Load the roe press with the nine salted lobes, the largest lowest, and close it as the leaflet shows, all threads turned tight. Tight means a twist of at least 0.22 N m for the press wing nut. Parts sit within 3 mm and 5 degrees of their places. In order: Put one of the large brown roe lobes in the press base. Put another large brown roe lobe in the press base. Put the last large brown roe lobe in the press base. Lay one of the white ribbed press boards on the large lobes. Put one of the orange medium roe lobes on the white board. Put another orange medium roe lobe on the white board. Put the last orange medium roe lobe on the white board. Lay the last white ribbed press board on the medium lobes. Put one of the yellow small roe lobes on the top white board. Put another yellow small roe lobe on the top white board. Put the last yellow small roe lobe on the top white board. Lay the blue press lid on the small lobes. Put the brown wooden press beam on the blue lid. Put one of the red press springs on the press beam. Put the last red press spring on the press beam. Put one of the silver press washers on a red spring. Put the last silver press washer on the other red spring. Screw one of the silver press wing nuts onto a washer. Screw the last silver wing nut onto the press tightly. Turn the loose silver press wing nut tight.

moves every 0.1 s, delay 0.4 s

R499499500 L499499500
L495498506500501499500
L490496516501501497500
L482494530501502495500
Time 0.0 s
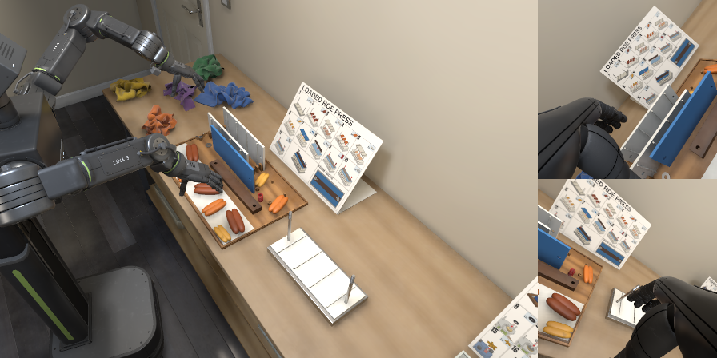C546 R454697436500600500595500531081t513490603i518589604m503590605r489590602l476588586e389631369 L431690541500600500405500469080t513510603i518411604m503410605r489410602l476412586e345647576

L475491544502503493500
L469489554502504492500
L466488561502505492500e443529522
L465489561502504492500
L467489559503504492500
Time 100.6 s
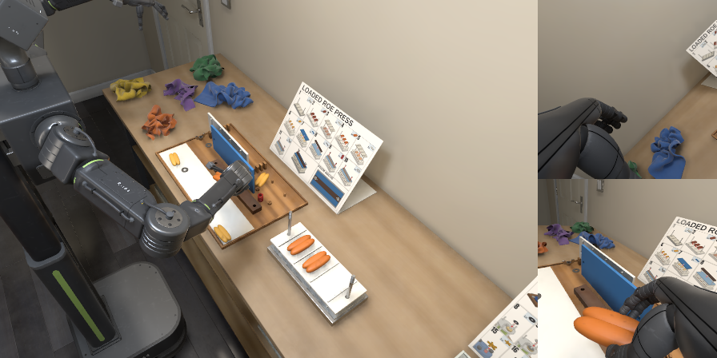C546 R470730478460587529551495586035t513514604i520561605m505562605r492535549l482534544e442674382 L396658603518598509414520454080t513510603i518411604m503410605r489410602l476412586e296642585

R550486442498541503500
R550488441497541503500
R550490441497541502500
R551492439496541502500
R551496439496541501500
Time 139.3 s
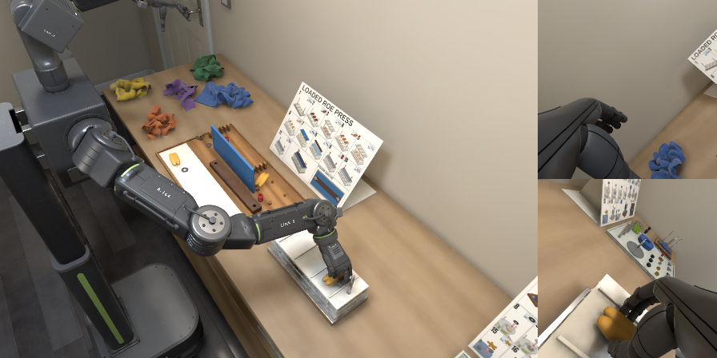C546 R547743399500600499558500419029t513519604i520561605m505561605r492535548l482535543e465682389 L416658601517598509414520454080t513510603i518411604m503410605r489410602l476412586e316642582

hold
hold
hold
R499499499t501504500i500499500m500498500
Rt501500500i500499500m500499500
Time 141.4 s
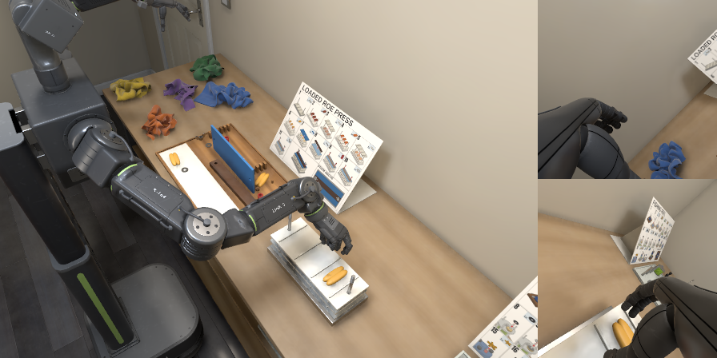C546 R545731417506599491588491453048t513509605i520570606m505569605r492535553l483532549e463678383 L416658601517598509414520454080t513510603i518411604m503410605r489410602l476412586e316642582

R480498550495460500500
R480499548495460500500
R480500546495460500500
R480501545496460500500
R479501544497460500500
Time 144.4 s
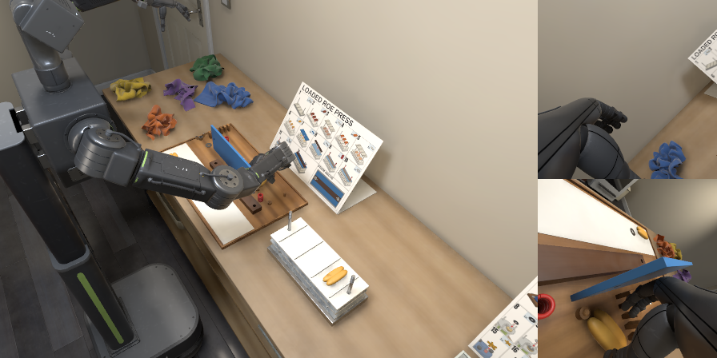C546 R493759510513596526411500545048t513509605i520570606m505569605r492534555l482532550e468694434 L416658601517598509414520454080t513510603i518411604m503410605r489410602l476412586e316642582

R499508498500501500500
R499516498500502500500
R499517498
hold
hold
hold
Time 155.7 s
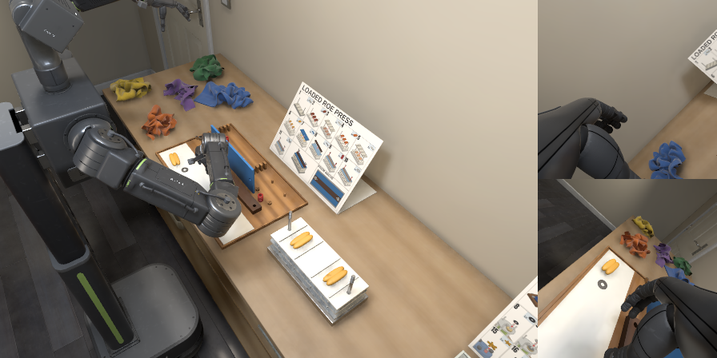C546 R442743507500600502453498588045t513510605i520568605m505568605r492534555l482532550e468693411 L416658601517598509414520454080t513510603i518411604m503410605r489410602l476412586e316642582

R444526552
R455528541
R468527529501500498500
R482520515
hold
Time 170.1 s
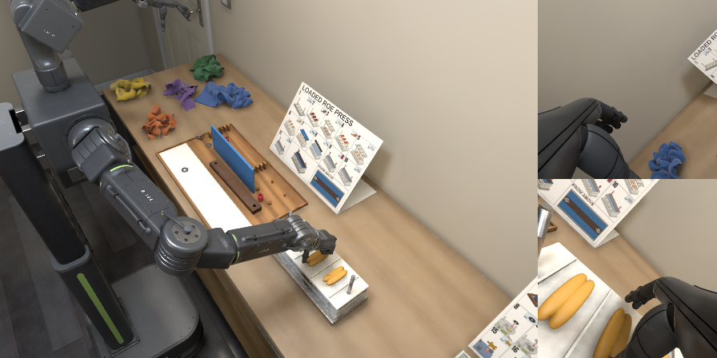C546 R534740416500600499582501558080t512493604i520586606m505585605r492534555l482533549e455670370 L416658601517598509414520454080t513510603i518411604m503410605r489410602l476412586e316642582

R460482573497497510500
R459487573498498509500
R458489572498498508500e521521535
R457492572
R456493572499499504500
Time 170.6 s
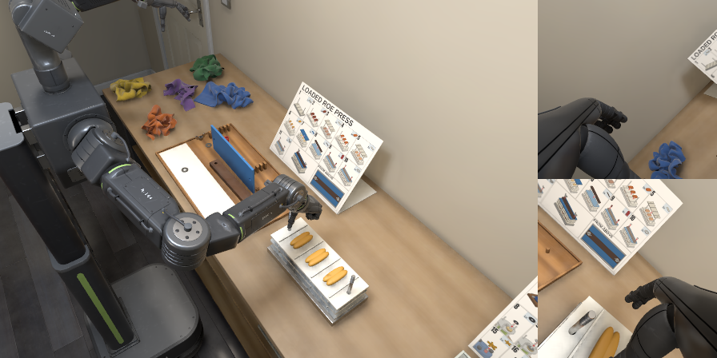C546 R523727438488599496579512561080t512493604i520586606m505585605r492534555l482533550e457669372 L416658601517598509414520454080t513510603i518411604m503410605r489410602l476412586e316642582

R456495572e522512545
R455496572e524501548
R454497571501500499500e525490550
R453499570501501497500e524484554
R452500569502502495500e522481559
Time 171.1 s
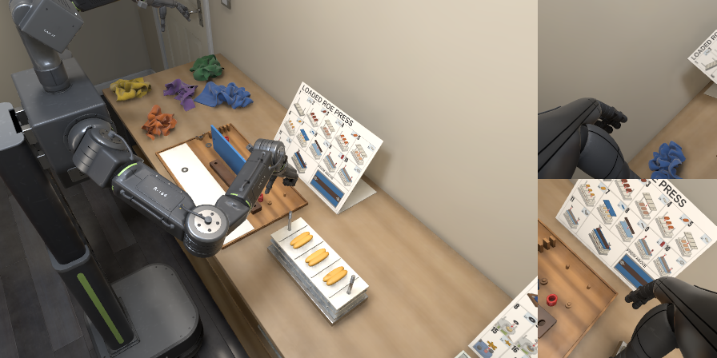C546 R506724467480598493576520562080t512493604i520586606m505585605r492534555l482533550e465678385 L416658601517598509414520454080t513510603i518411604m503410605r489410602l476412586e316642582

R452502569502503494500e520476566
R451504568503503492500e516472572
R450507567503503491500e510471578
R451511564504504489500e502472582
R453516558504504489500e493478584
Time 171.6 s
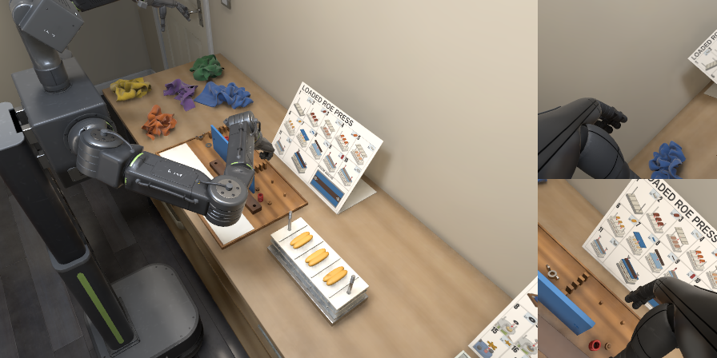C546 R488723495482598494577518561080t512493604i520586606m505585605r492534555l482533550e474675405 L416658601517598509414520454080t513510603i518411604m503410605r489410602l476412586e316642582

R463522545503503490500e489484570
R475525529502502493500e488492552
R487519514e492496529
hold
R498503500501500499500
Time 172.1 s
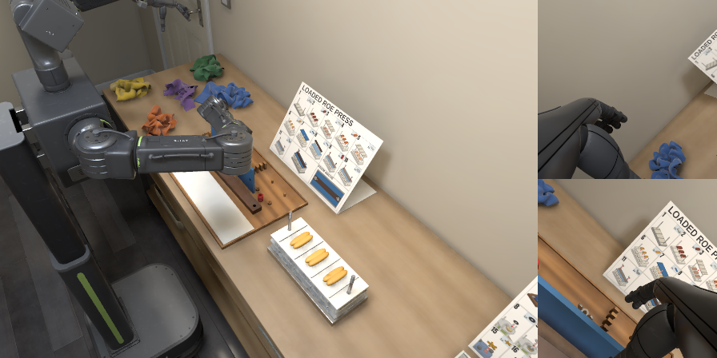C546 R469728522495600498582505557080t512493604i520586606m505585605r492534555l482533550e477665436 L416658601517598509414520454080t513510603i518411604m503410605r489410602l476412586e316642582

hold
hold
hold
Rt500507500i500496500m500495500
Rt500512500i500491500m500489500
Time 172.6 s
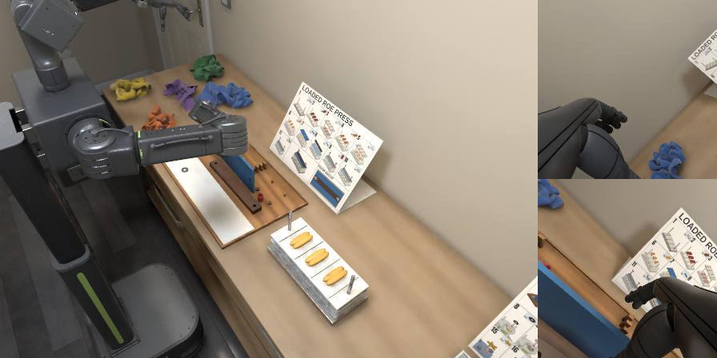C546 R465734528500600499583500556080t512493604i520586606m505585605r492534555l482533550e474662449 L416658601517598509414520454080t513510603i518411604m503410605r489410602l476412586e316642582

Rt500512500i500490499m500488500
Rt500511500i500491499m500488500
Rt500513500i500489500m500488500
Rt500511500i500487500m500488500
Rt500503500i500498500m500499500l501500499
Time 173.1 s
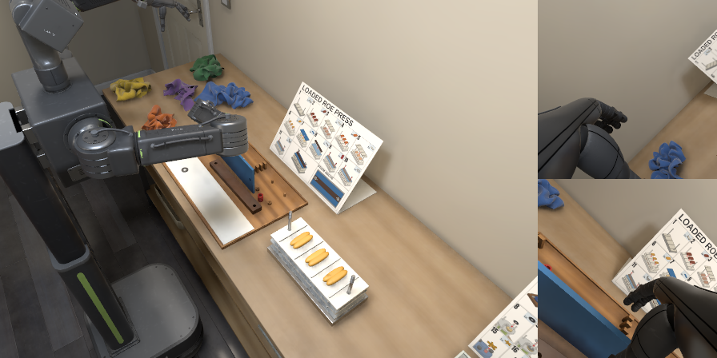C546 R465734528500600500583500556063t513502605i520578606m505578605r492534555l482533550e474663449 L416658601518598509414520454080t513510603i518411604m503410605r489410602l476412586e316642582

Rt501507499i499497500m500498499r500500498l501500498
Rt500502500i500496500m500498500r500499500l501500500
Ri500497500m500497500r500500501
Ri500498500r500500501l500500501
Rt500503500i500498500m500499500
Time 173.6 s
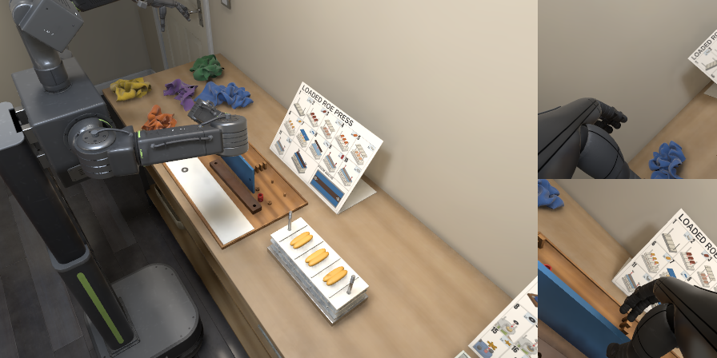C546 R465734528500600500583500556037t513516605i520565605m505564605r492534555l482533550e474663449 L416658601518598509414520454080t513510603i518411604m503410605r489410602l476412586e316642582

R500503498t500500499i500499500
R499510499t500499500
R499516499
R499518499
R500514499
R499509498
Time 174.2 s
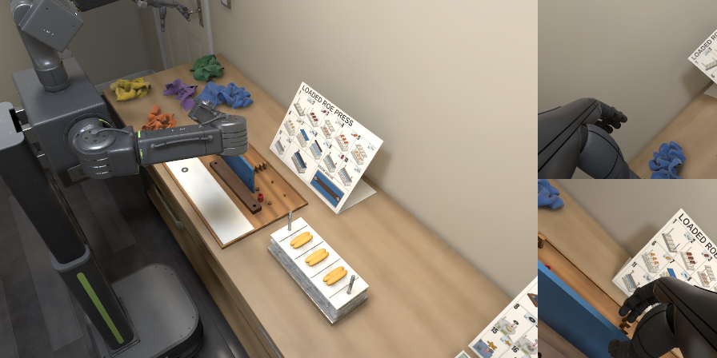C546 R465734528500600500583500556029t513519604i520561605m505561605r492534556l482533550e474663449 L416658601518598509414520454080t513510603i518411604m503410605r489410602l476412586e316642582

hold
hold
hold
hold
hold
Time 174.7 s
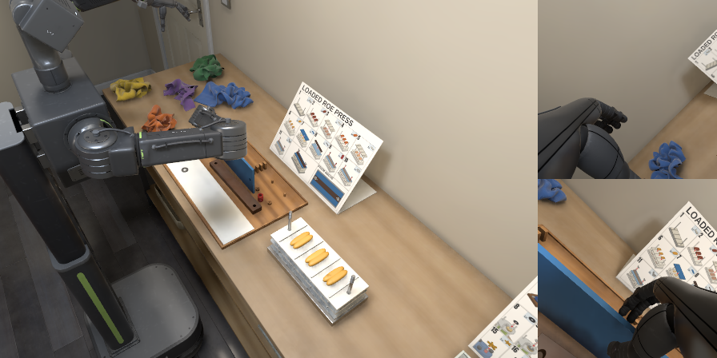C546 R465740528500600499583500556031t512517605i520561605m505561605r492534556l482533550e474667450 L416658601517598509414520454080t513510603i518411604m503410605r489410602l476412586e316642582

R501499498
R501499497
hold
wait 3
Rt500505500i500495500m500495500
hold
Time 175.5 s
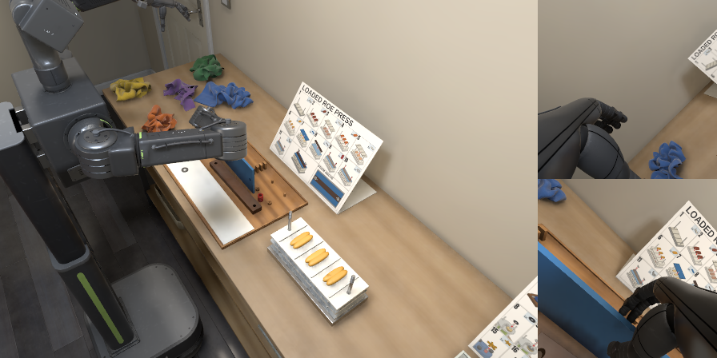C546 R465740527500600500583500556031t512517605i520561605m505561605r492534556l482533550e474667450 L416658601518598509414520454080t513510603i518411604m503410605r489410602l476412586e316642582

Rt500505500i500495500m500495500
Rt500505500i500495500m500495500
Rt500504500i500495500m500495500
Rt500504500i500494500m500495500
Rt500505500i500494500m500495500
Rt500505500i500494500m500495500
Rt500505500i500494500m500495500
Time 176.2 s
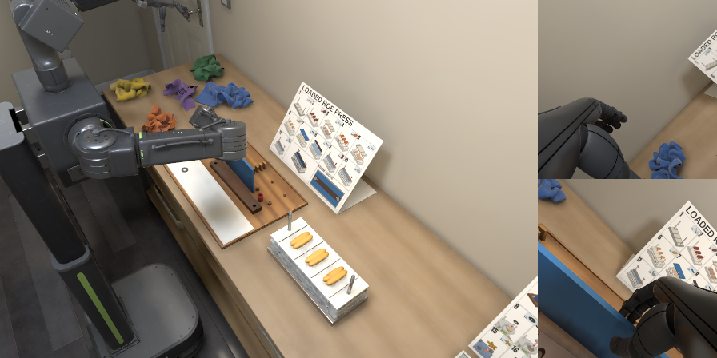C546 R465740527500600500583500556018t513523605i520555605m505555605r492534556l482533550e474667449 L416658601518598509414520454080t513510603i518411604m503410605r489410602l476412586e316642582

Rt500501500i500499500m500495500
Rt501509497i499495498m500497498
R500500499t503525489i497488494m499490494r500500498l500500498
Rt505537479i495481491m499484490
Rt506539475i495479489m499482488r500500497l501500498
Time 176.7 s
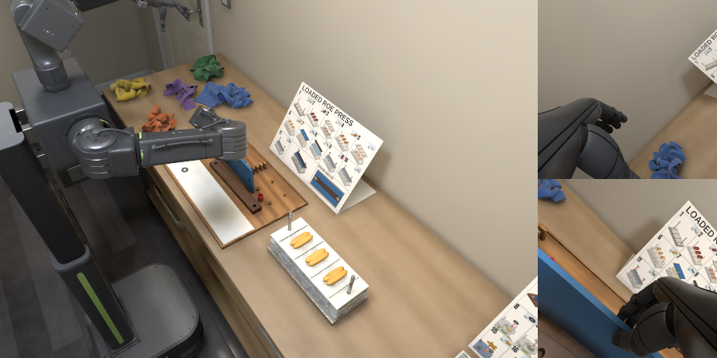C546 R465740527500600500583500556006t513529605i520547606m505547606r492534556l482533550e474667449 L416658601518598509414520454080t513510603i518411604m503410605r489410602l476412586e316642582

Ri494479489m499482488l501500498
R499497498r500500498
R499492498r500500498l500500498
R500484498r500500498l500500498
R500475499e502480501
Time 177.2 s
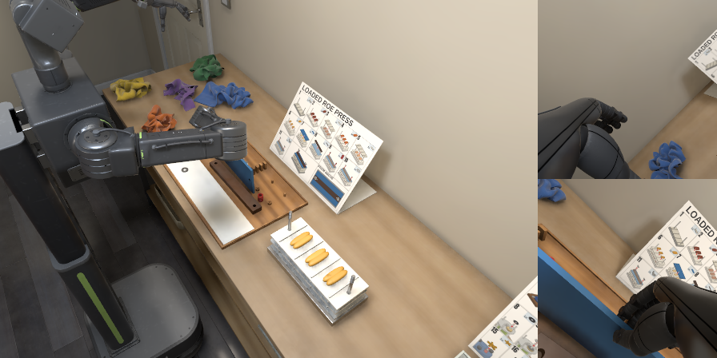C546 R465740527500600500583500556002t513531604i520545606m504546605r492534553l482533548e474667450 L416658601517598509414520454080t513510603i518411604m503410605r489410602l476412586e316642582

R499468499t506537476m498481488r500500498l500500498e502470502
R494465495500500501500e502465502
R485466490499500502500e500461502
R478470485r500501499l500501499e498462503
R476476482500500500500e496462504
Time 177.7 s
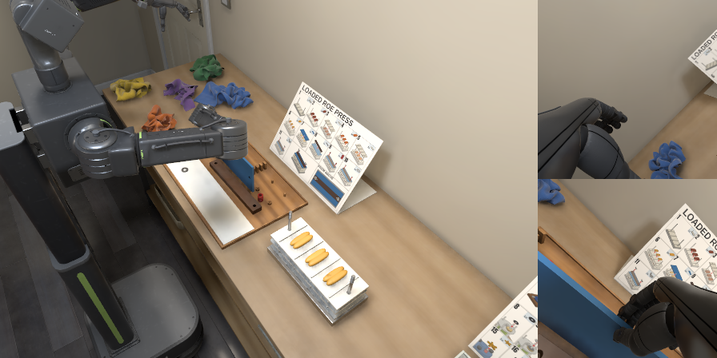C546 R465737527500600500583500556001t513532604i521546606m505546605r492533550l482533545e474665449 L416658601517598509414520454080t513510603i518411604m503410605r489410602l476412586e316642582

R480483484e495470505
hold
R494495494r499501499l500501499
hold
hold
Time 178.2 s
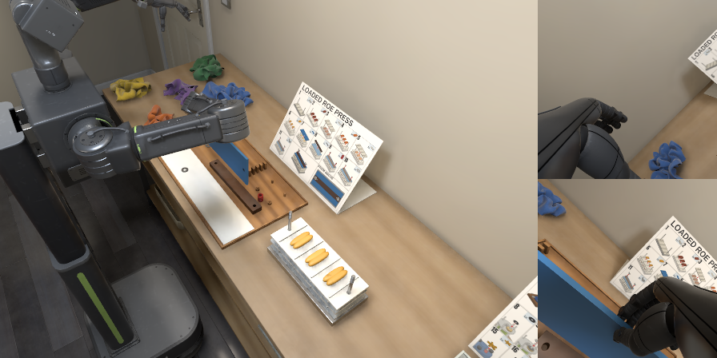C546 R460725524499600500583501556001t513532604i521545606m505546605r492534548l482534543e474650450 L416658601517598509414520454080t513510603i518411604m503410605r489410602l476412586e316642582

hold
B500499500
B497492500
B492480500
B486465500
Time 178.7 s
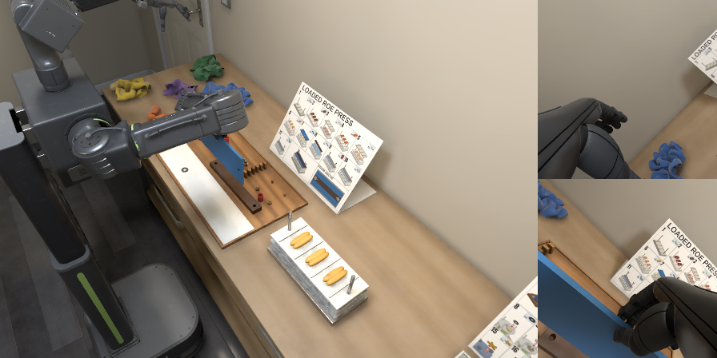C546 R457723522500600500583500556001t513532604i521545606m505546605r491535547l482535543e473645450 L416658601517598509414520454080t513510603i518411604m503410605r489410602l476412586e316642582

B481454500
B478446500
B478445501
B480448501
B483457500
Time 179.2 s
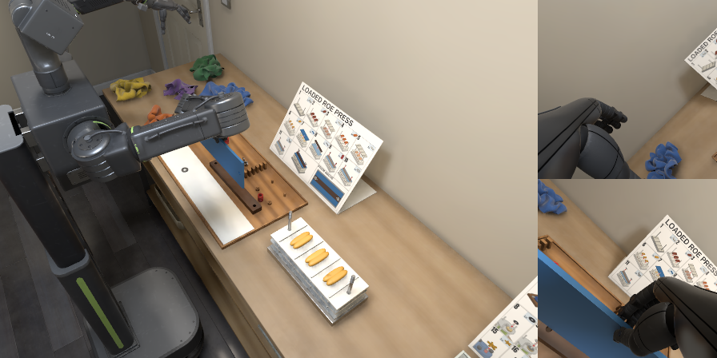C546 R458723516500600499583501556001t513532604i521545606m505546605r491535547l482535542e475645442 L417659595518598508414519453080t513510603i518411604m503410605r489410602l476412586e318642574

B487469500
B493484500
hold
hold
hold
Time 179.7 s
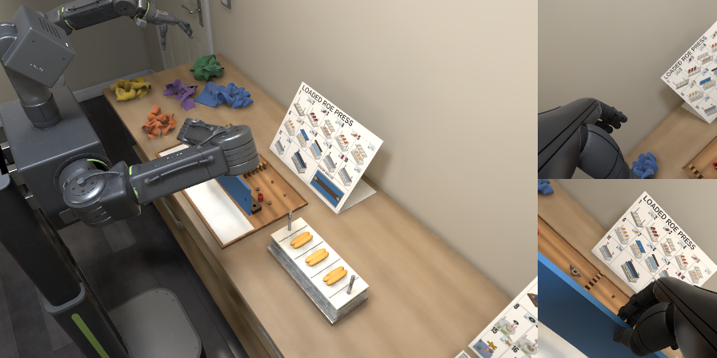C546 R465723485500600500583500556001t513532604i521545606m505546605r491535547l482535542e481645415 L424657564517598509414520454080t513510603i518411604m503410605r489410602l476412586e324642547

hold
hold
R494485499499498500500e494481507
R489470504496494500500t506537477i494478488r500501499e489467510
R485451507492487503500e488455502
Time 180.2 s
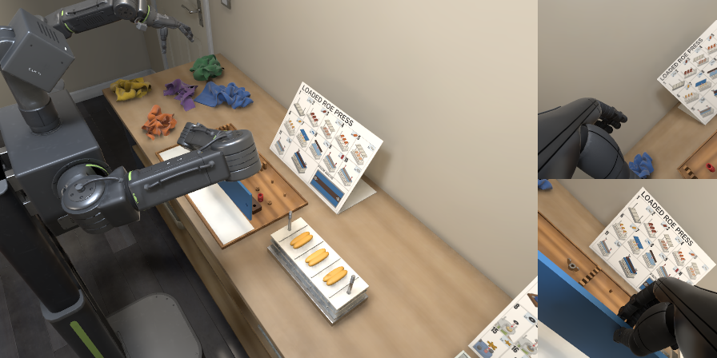C546 R465723483500600499583501556001t513532604i521545606m505546605r491535547l482535542e482645411 L424658562517598509414519453080t513510603i518411604m503410605r489410602l476412586e325642542

R487440504488480506500e491455488
R494439494487473511500e500466469
R503445483487469514500e508483457
R512456474489465515500e512497452
R519465469492463514500
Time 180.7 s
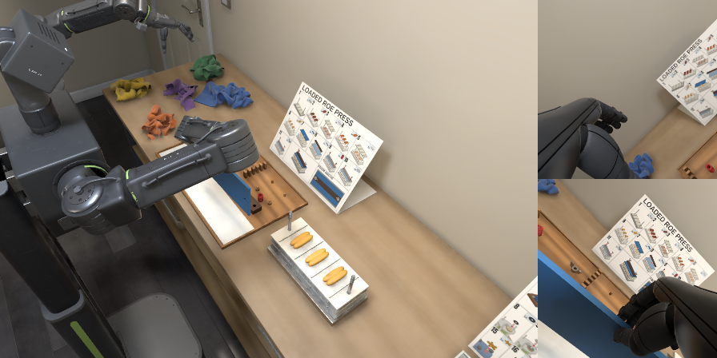C546 R463716483499600496580503560002t513532604i520546606m505546605r491536547l482535542e480638412 L425658561517598509414520454080t513510603i518411604m503410605r489410602l476412586e324642542

R522474467494461510500
R524479465496461507500
R525485462498460502500
R526488460500460498500
R527493458501460494500e502513457
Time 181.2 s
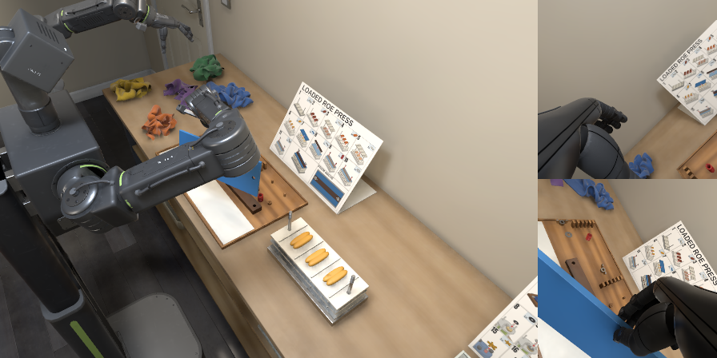C546 R463696477490597477547525585002t513532604i520546606m505546605r491536547l482535542e482630398 L425658561518598509414520454080t513510603i518411604m503410605r489410602l476412586e325642542

R528496458502461490500e500513458
R528498458503463487500e497511458
R527500459503464484500e495511458
R526503460503466480500
R525504460502467478500
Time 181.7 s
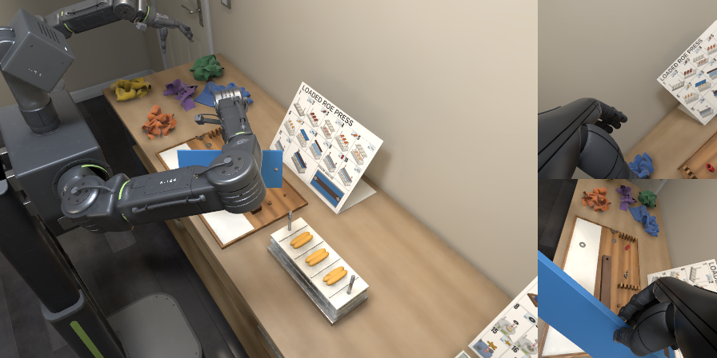C546 R474690463502596471496529596002t513532604i520546606m505546605r491536547l482535542e484636379 L424658562518598509414520453080t513510603i518411604m503410605r489410602l476412586e324642542

R525506461502468476500
R525507461501469474500
R525509462500471472500
R524511462499472471500
R524512463498474470500
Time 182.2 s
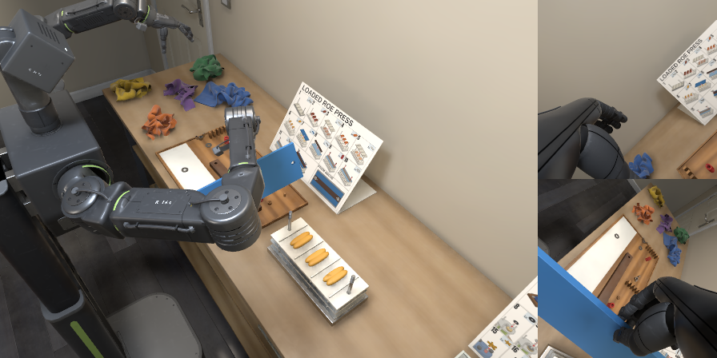C546 R486691448535592484457530585002t513532604i520546606m505546605r491536547l482535542e482640362 L424658561518598509414520454080t513510603i518411604m503410605r489410602l476412586e324642542

R524513464497475469500
R524514465495476468500
R524515466494477467500
R523517466493478467500
R524519466492479466500
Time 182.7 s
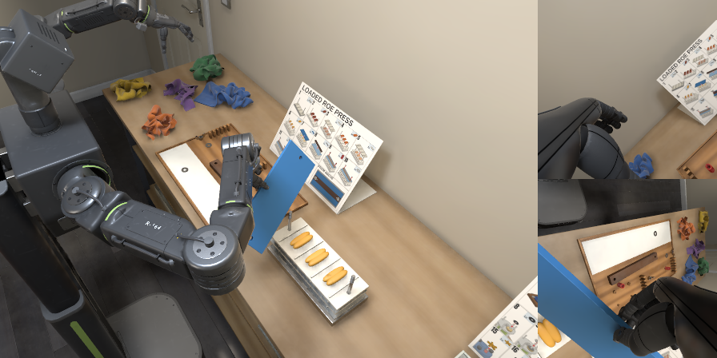C546 R497694434568573507441549564002t513532604i520546606m505546605r491536547l482535542e476647344 L425658561517598509414520454080t513510603i518411604m503410605r489410602l476412586e324642542

R524520466490481466500
R524521467489482465500
R524524467488483465500
R524526469487483465500
R523530470486484467500
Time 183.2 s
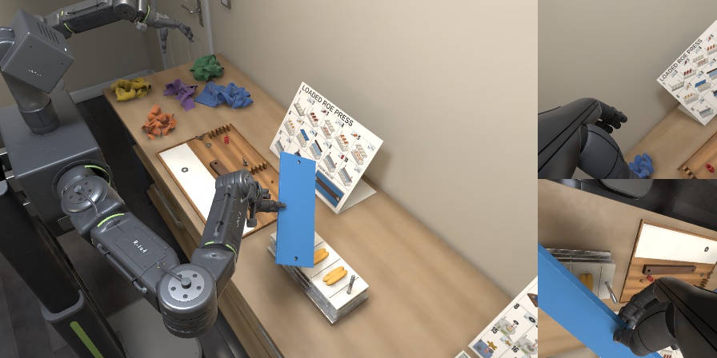C546 R509700421588539528452577542002t513531604i520546606m505546605r491536547l482535542e465655330 L425658561517598509414520454080t513510603i518411604m503410605r489410602l476412586e325642542

R521533473485485469500
R515533479487487476500
R508531487490490484500
R503521494494494491500
hold
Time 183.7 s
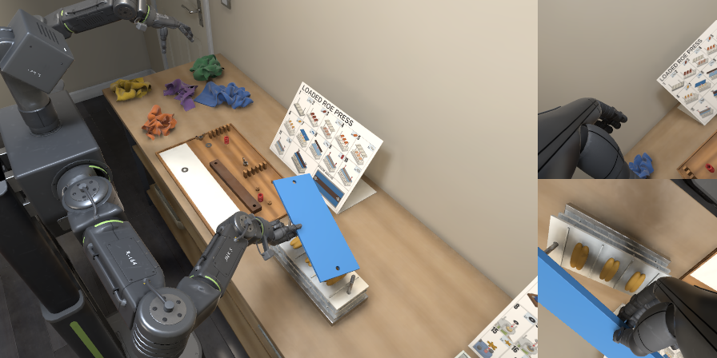C546 R519708409589502546487597520002t513531604i520545606m505546605r491536547l482535542e456659322 L425658561517598509414520454080t513510603i518411604m503410605r489410602l476412586e325642542

R499503499
hold
R499499499501500500500
hold
hold
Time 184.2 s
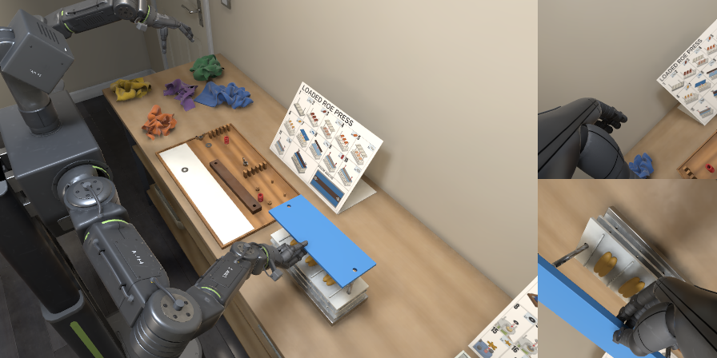C546 R523719404581490558508599506002t513531604i520545605m505546605r491536547l482535542e457660323 L425658561517598509414520454080t513510603i518411604m503410605r489410602l476412586e325642542

hold
R500505503501500499500
R502511506502501499500
R503516508503501498500
R503516507
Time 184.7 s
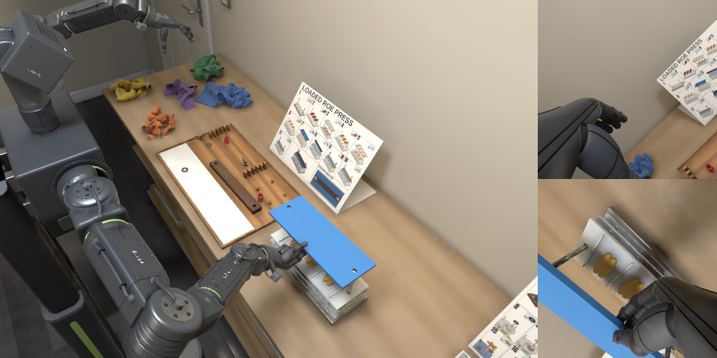C546 R523719404581490558508599507002t513531604i520545605m505546605r491536547l482535542e457660323 L425658561517598509414520453080t513510603i518411604m503410605r489410602l476412586e325642542

R501512504
hold
hold
hold
hold
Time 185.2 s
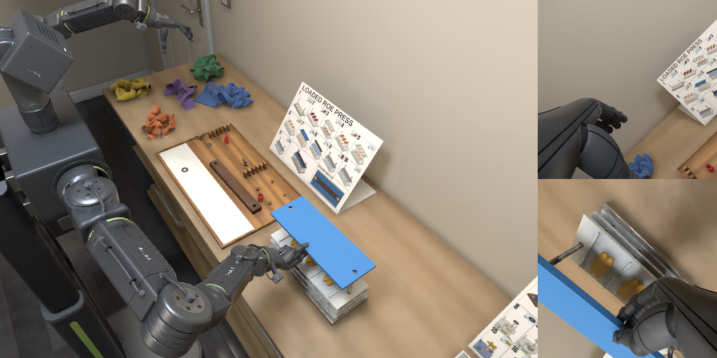C546 R525724406581487557509599509002t513531604i520545605m505546605r491536547l482535542e462661327 L425658561517598509414520453080t513510603i518411604m503410605r489410602l476412586e325642542

hold
hold
hold
R498498501
hold
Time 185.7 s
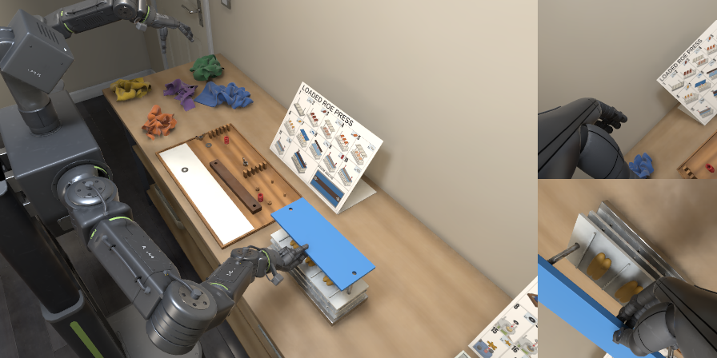C546 R524725406581487557509599509002t513531604i520545605m505546605r491536547l482535542e463662328 L424658561517598509414520453080t513510603i518411604m503410605r489410602l476412586e325642542

hold
hold
hold
R499501499
R500504499
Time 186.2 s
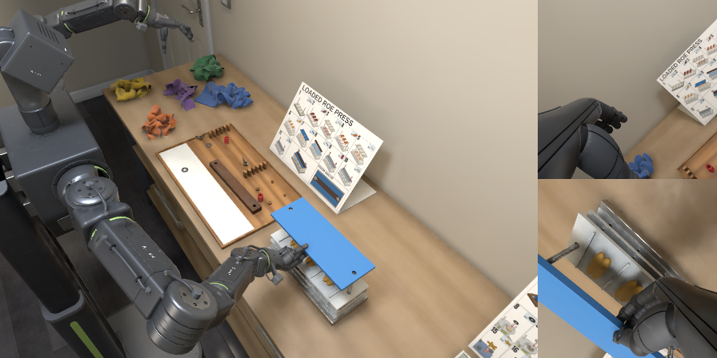C546 R524725407581487557509599509002t513531604i520545605m505546605r491536547l482535542e463662328 L425658561517598509414520454080t513510603i518411604m503410605r489410602l476412586e325642542

R500507499
R499508499
R499506499
hold
R499500500
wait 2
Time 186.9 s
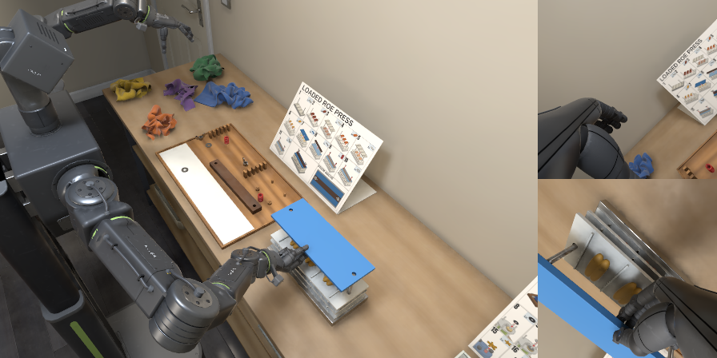C546 R525727407581487557509599509002t513531604i520545605m505546605r491536547l482535542e464662329 L425658561517598509414520453080t513510603i518411604m503410605r489410602l476412586e325642542

R498503500501500500500
R498509499
R498514499
R498517499
R499518500
R499518500
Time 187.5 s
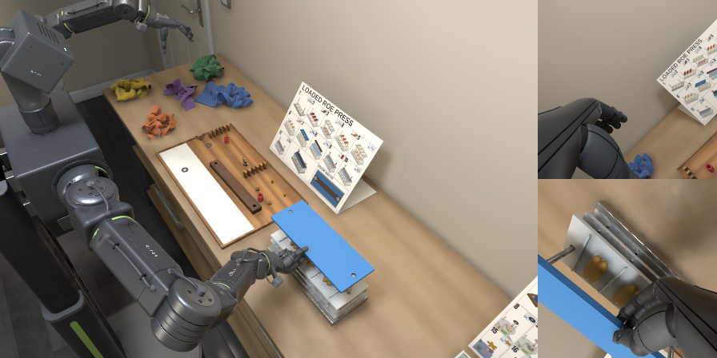C546 R525729407581487557509599509002t513531604i520545605m505546605r491536547l482535542e464663330 L425658561517598509414520453080t513510603i518411604m503410605r489410602l476412586e325642542

R499514500
R498511500
hold
hold
hold
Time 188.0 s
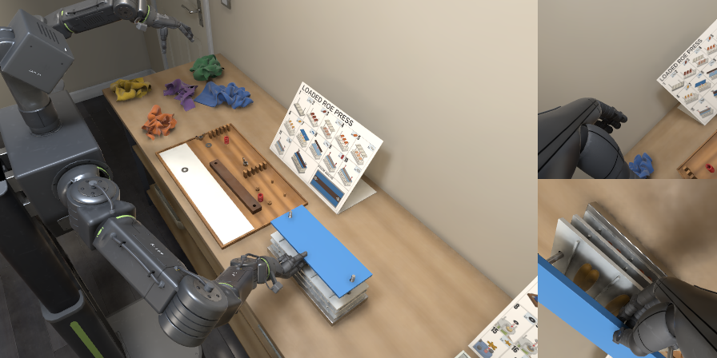C546 R524735407581487557509599510002t513531604i520545605m505546605r491536547l482535542e467665333 L425658561517598509414520453080t513510603i518411604m503410605r489410602l476412586e325642542

R499499500
hold
hold
R499499500500500500500t502521491i498489495m499490495
Rt501500500i500499500m500499500
Rt500499500i499501500m500501500
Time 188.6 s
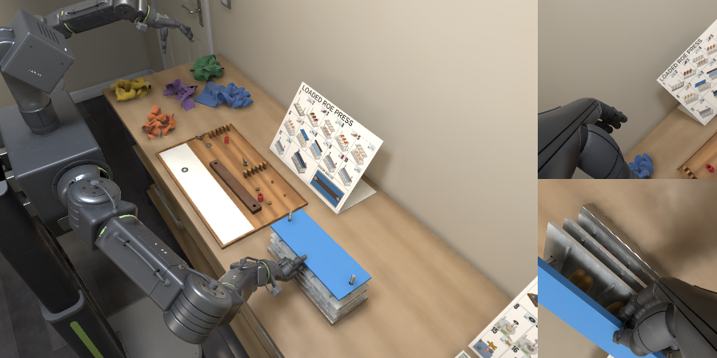C546 R524738407581487557509599510002t513531604i520545605m505546605r491536547l482535542e468666334 L425658561517598509414520454080t513510603i518411604m503410605r489410602l476412586e325642542

Rt500500499i499502500m500502500
Rt500500499i500502500m500502500
Rt500499500i500503500m500502500
Rt500497500i500506500m500505500r500499503l500498502
Rt500499500i499506499m500505500l500498504
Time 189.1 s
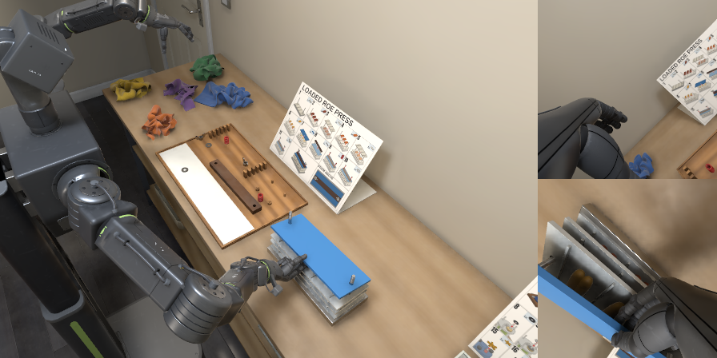C546 R524739407581487557509599509007t513527605i520546606m506547605r491536547l482535542e468666335 L425658561517598509414520453080t513510603i518411604m503410605r489410602l476412586e325642542

R499499499i500503500m500504500r500499506
Ri500500499r500500504l501500505
R498500498i500499500m499501500r500500502
R497501498i500498500m499500500r500500502
R495502496m500499500l500500501
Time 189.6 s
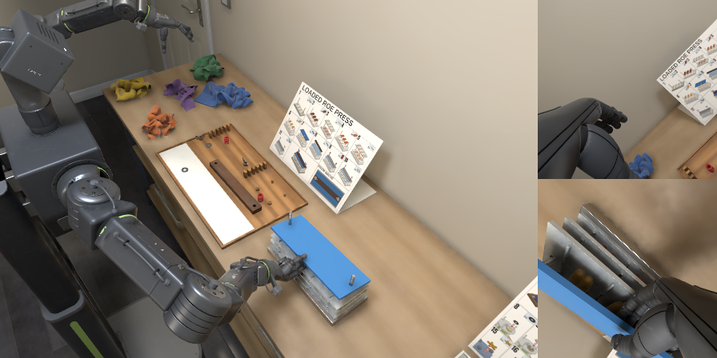C546 R524738407581487557509599510015t512526604i520553605m506554605r491535549l481533545e468666335 L425658561517598509414520453080t513510603i518411604m503410605r489410602l476412586e325642542

R494503496m500498500l500500501
R491503494i499497499r500500501
R488502492
R485499489
R484497488r500499501
